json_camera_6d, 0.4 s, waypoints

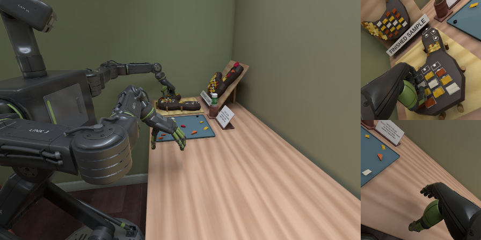R -48 94 708, 3 91 41, 100 -6 5, 88, tips 15 -5 124, 21 98 125, 4 98 126, -12 99 122, -28 99 105. L -84 -146 1326, -14 91 40, -98 -9 -16, 3, tips 18 -33 107, 18 -58 108, 6 -44 65, -10 -42 58, -22 -41 52. Base. Camera 461, -4 -91 -41
{"right": {"position": [-0.048, 0.094, 0.708], "rotation": [-0.074, -0.406, 0.911, 0.997, -0.060, 0.054], "gripper": 0.088, "thumb": [0.015, -0.005, 0.124], "index": [0.021, 0.098, 0.125], "middle": [0.004, 0.098, 0.126], "ring": [-0.012, 0.099, 0.122], "little": [-0.028, 0.099, 0.105]}, "left": {"position": [-0.084, -0.146, 1.326], "rotation": [0.115, 0.413, -0.904, -0.983, -0.085, -0.164], "gripper": 0.003, "thumb": [0.018, -0.033, 0.107], "index": [0.018, -0.058, 0.108], "middle": [0.006, -0.044, 0.065], "ring": [-0.010, -0.042, 0.058], "little": [-0.022, -0.041, 0.052]}, "base": [0.000, 0.000, 0.000]}

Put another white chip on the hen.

{"right": {"position": [-0.048, 0.094, 0.708], "rotation": [-0.074, -0.406, 0.911, 0.997, -0.059, 0.054], "gripper": 0.088, "thumb": [0.015, -0.005, 0.124], "index": [0.021, 0.098, 0.125], "middle": [0.004, 0.099, 0.125], "ring": [-0.012, 0.099, 0.122], "little": [-0.028, 0.100, 0.105]}, "left": {"position": [-0.084, -0.144, 1.327], "rotation": [0.115, 0.413, -0.903, -0.983, -0.085, -0.164], "gripper": 0.007, "thumb": [0.018, -0.030, 0.106], "index": [0.018, -0.062, 0.108], "middle": [0.006, -0.045, 0.065], "ring": [-0.010, -0.042, 0.058], "little": [-0.022, -0.041, 0.052]}, "base": [0.000, 0.000, 0.000]}
